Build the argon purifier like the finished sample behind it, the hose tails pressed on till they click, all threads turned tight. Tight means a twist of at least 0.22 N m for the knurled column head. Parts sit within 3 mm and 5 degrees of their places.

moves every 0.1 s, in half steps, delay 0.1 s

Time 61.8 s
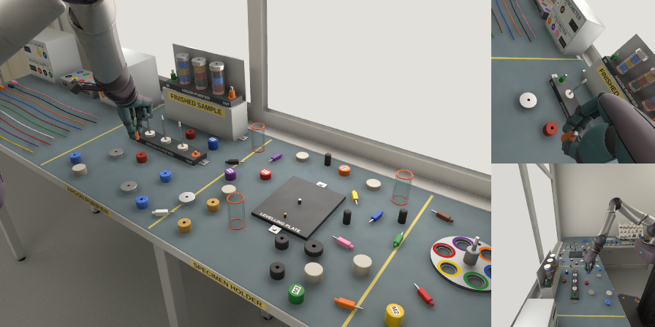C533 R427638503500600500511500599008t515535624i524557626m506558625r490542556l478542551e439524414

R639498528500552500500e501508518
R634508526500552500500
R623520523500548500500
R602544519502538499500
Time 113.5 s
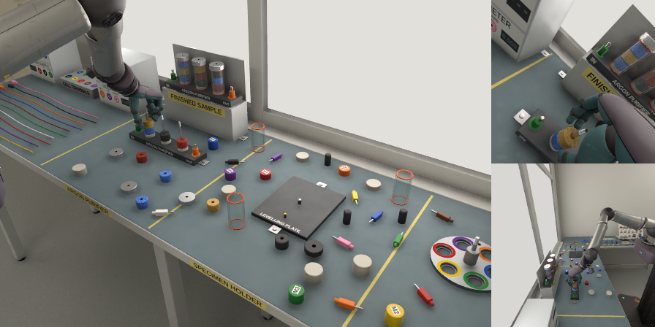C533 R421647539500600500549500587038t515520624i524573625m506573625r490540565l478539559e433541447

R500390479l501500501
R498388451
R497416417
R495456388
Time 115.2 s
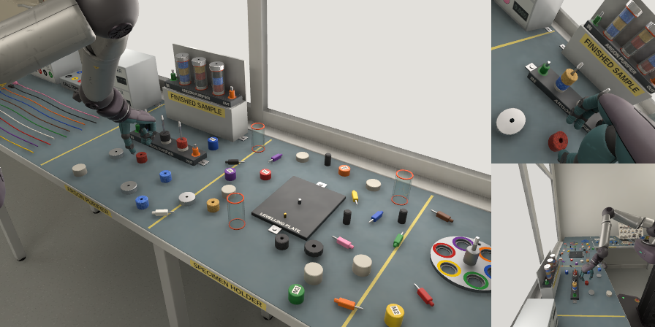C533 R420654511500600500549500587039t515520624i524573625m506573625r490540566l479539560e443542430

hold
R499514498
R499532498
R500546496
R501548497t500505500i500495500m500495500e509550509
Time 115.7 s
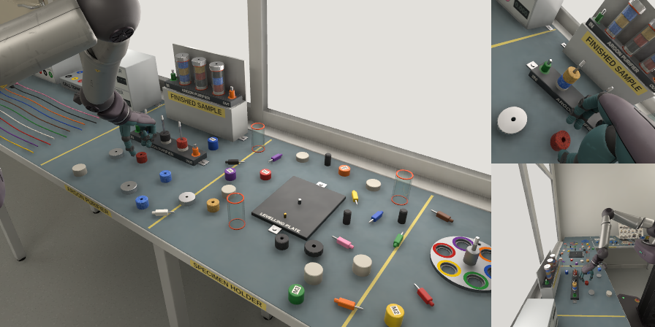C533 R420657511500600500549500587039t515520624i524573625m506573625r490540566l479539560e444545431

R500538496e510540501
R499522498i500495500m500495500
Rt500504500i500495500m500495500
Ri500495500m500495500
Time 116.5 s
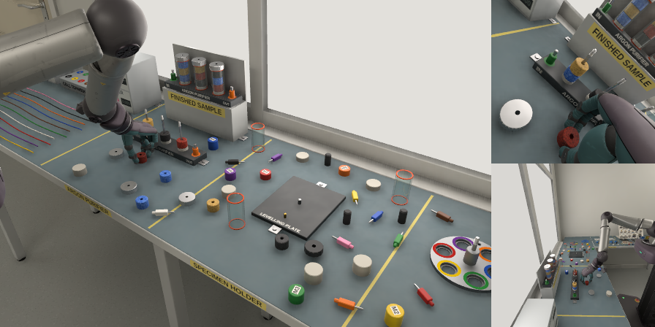C533 R420663511500600500549500587025t515525624i524565625m506565625r490540566l479539559e445550431

Rt501515497i499494499m500494498r500500497
Ri499493498m500494498r500500497l501500497
R499490498t501513497r500500497
R499476498m500493498r500500497l501501498
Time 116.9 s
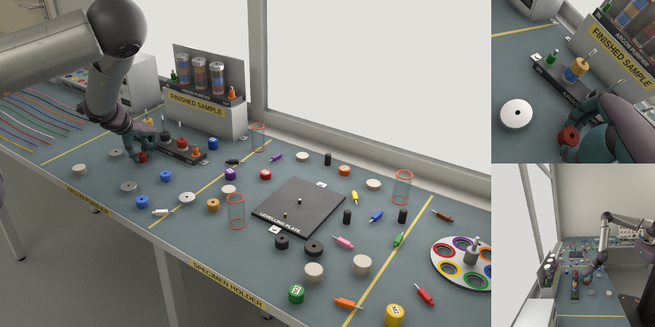C533 R420662511500600500549500587023t515527624i524565625m506565625r490540562l479539556e445550431

R499450498r500500497l500500498
R499422498e485428485
R501396497r500501497l500500498e477404479
R501378497e467388473
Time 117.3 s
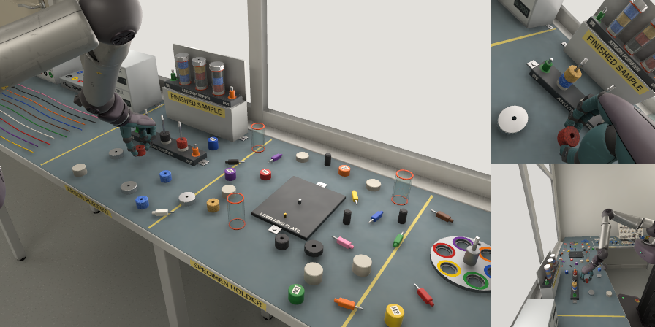C533 R420653511500600500549500587023t515527624i524565625m507565625r490540559l479540553e443541429

R508372507e456382474
R520376523r500501499l500501499e448388481
R539392545e450412493
R558414566e462444510
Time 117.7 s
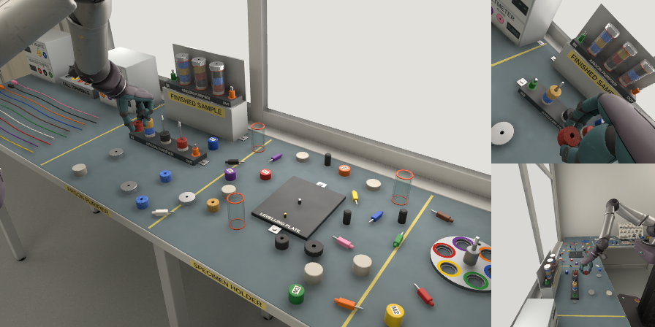C533 R423634514500600500549500587023t515527624i524565625m507565625r490542557l478541552e436523426

R568450577r499501499l500501499
R568488577
R555520558
R534536536
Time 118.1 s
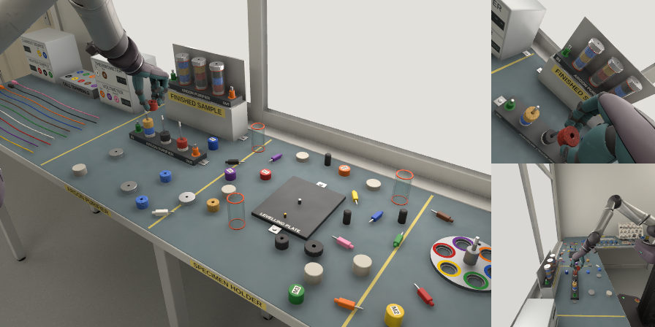C533 R433629526500600500549500587023t515527624i524565625m507565625r490542556l478542551e433523431

R516534516
R505522504
hold
hold
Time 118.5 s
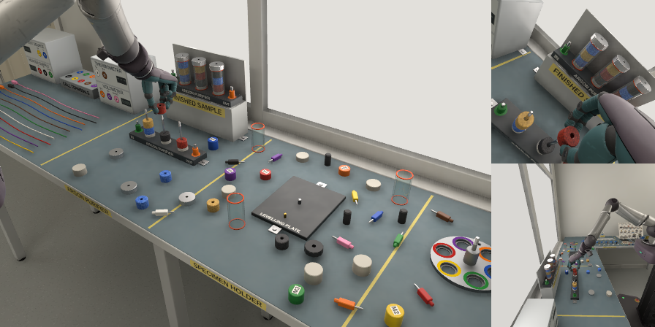C533 R435633528500600500549500587023t515527624i524565625m507565625r490542556l478542551e435527433

R501500497
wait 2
R501502497
R501506497
R501510497
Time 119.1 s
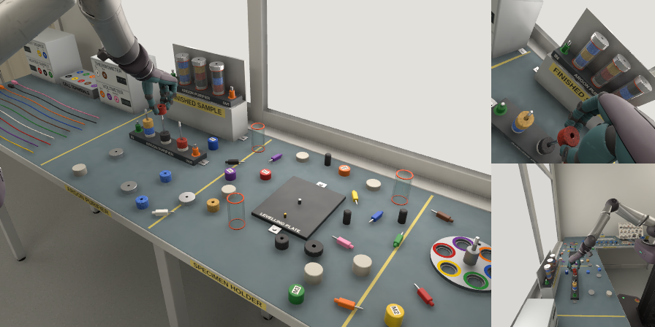C533 R435634528500600500549500587023t515527624i524565625m507565625r490542556l478542551e435527434

R499512498
R499512498
R499512498
R499512498
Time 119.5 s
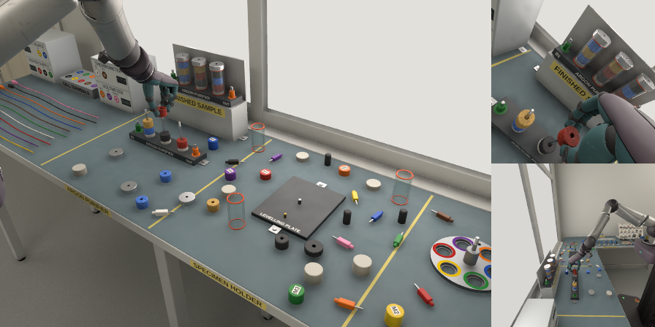C533 R435636528500600500549500587023t515527624i524565625m507565625r490542556l478542551e435529434

R499512498
hold
hold
hold
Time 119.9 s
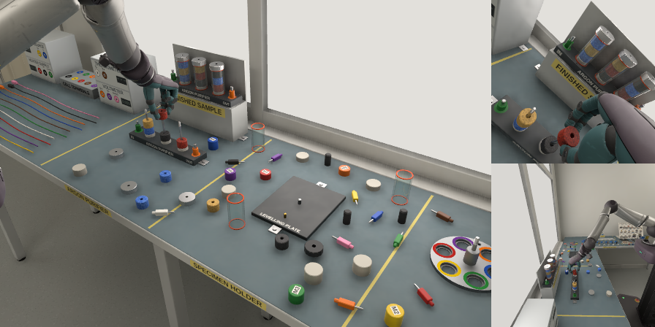C533 R435638528500600500549500587023t515527624i524565625m507565625r490542556l478542551e436530435

hold
R500512496
R501526497e511526503
R501546497
R499558498
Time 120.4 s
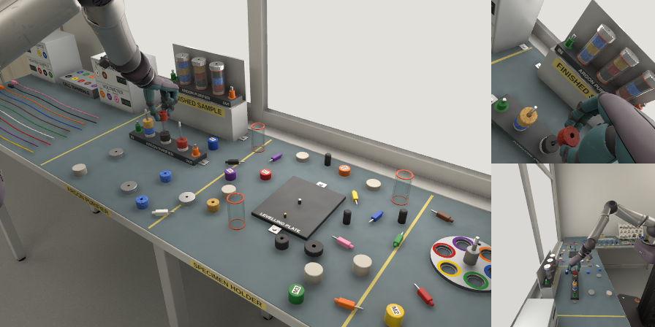C533 R435640528500600500549500587023t515527624i524565625m507565625r490542556l478542551e437533435

R499556498t502513496m499493497r500501500
R498546497t502510498i499495499m499495498
R500530496t501503500i500498500m500498500r500500499
R500516496t500499500i500501500m501501500r500499500
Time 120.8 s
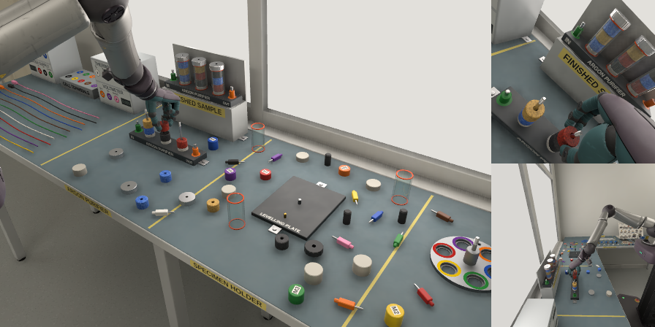C533 R435649528500600500549500587023t516527624i524565625m506565625r490543556l478542551e438539437

Rt499497500i500503500m501504500
Rt500496500i500505500m500505500
Rt500494500i500508500m500508500r500498503l500499504
Rt500497500i500505500m500505500r500499506l500499503
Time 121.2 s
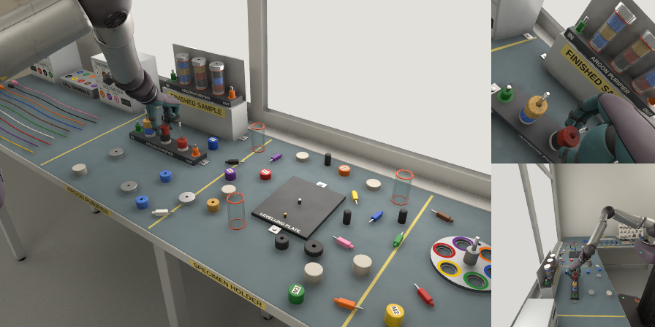C533 R435650528500600500549500587032t515523624i524569626m507569625r490542556l478542551e439540437

Rr500499505l501498505
Rl500500503
R499490498r500500502l500500503
R499474498r500500502l500500502
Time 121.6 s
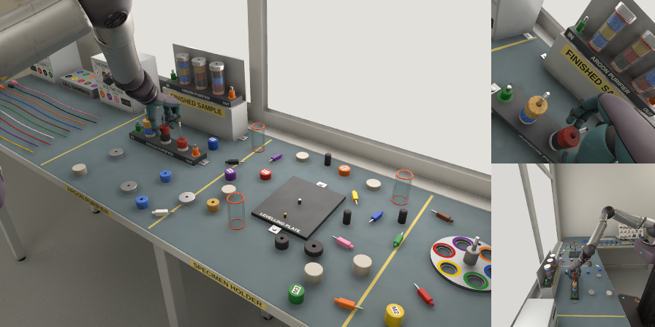C533 R435650528500600500549500587038t515520624i524573625m507573625r490540562l478540556e439540437

R500448496r500500502e490462487
R501420493r500500502l501500501e484440479
R503406477500504500500r500500502l501500501e482426464
R507412450500514500500r500500502
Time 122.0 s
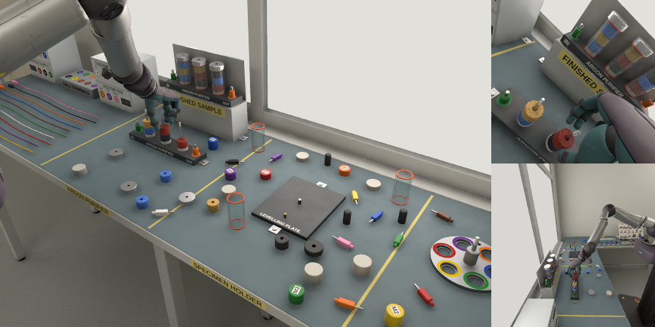C533 R435644528500600500549500587038t515520624i524573625m507573625r490540564l478540558e437535436

R508440420500524500500l500499501
R513474392500534500500
R516502377500538500500e510476432
R517518369500542500500e517490431
